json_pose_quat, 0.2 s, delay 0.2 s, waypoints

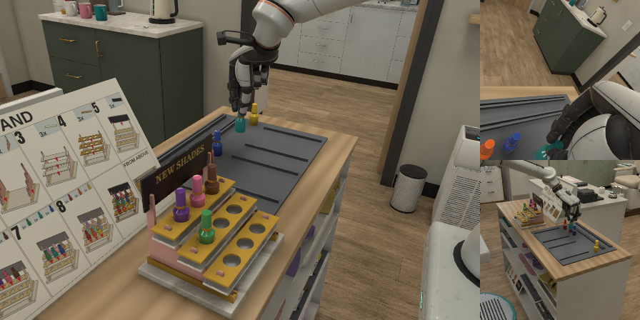R 690 -174 152, 2 -1 -100, 67 -74 2, 6, tips 21 52 176, 34 78 178, 9 81 178, -14 60 79, -31 60 72. Base. Camera 299 673 509, 36 -79 -49, -90 -44 4
{"arm": {"position": [0.690, -0.174, 0.152], "rotation": [0.007, 0.933, 0.361, 0.009], "gripper": 0.006, "thumb": [0.021, 0.052, 0.176], "index": [0.034, 0.078, 0.178], "middle": [0.009, 0.081, 0.178], "ring": [-0.014, 0.060, 0.079], "little": [-0.031, 0.060, 0.072]}, "base": [0.000, 0.000, 0.000]}

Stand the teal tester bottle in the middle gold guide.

{"arm": {"position": [0.638, -0.088, 0.172], "rotation": [0.002, 0.929, 0.370, 0.000], "gripper": 0.000, "thumb": [0.022, 0.062, 0.173], "index": [0.033, 0.073, 0.176], "middle": [0.009, 0.076, 0.176], "ring": [-0.014, 0.061, 0.079], "little": [-0.030, 0.059, 0.073]}, "base": [0.001, 0.001, 0.000]}
